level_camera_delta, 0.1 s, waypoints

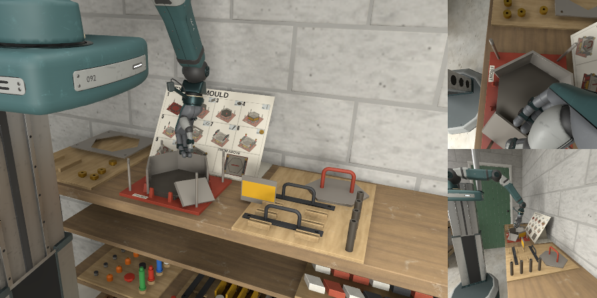R -94 402 1055, 21 67 -71, -40 72 56, 19, tips 15 30 125, 21 64 125, 4 64 125. Base. Camera 553, 1 35 94, 100 -3 0

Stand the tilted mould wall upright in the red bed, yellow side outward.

R500525500501501499501t500500500i500500500m500500499
